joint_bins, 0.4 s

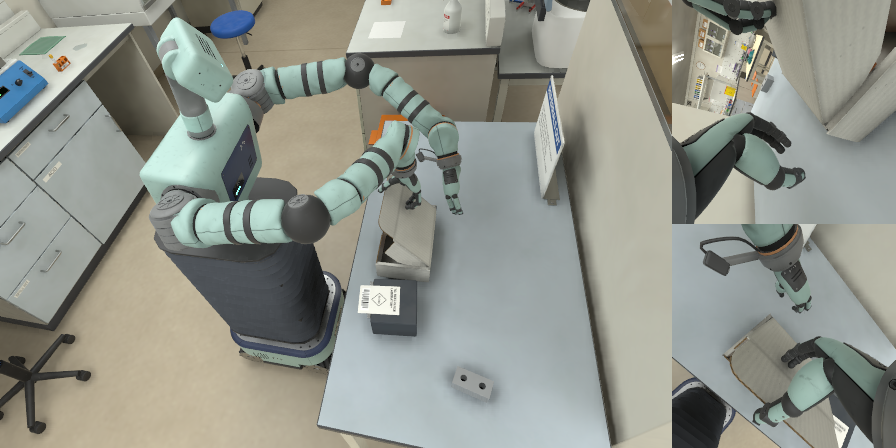R joints 107 29 -84 73 131 -100 97, 504 25 983, -57 1 -82, 82 -1 -57, 70, tips 13 -2 104, 18 80 106, 3 81 105. L joints 98 40 -109 59 -33 37 84, 661 97 882, 30 -2 -95, -11 99 -5, 32, tips 13 -17 104, 18 -61 105, 4 -62 105. Torso joints 224. Base. Camera 620 -648 1762, -25 57 -78, 96 22 -16

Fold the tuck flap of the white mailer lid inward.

128 128 128 128 128 128 128 223 128 128 128 128 128 128 128 128 129 128 87 121 86 124 180 130 103 128 128 128 128 128 128 128 128 128 128 128 128 128
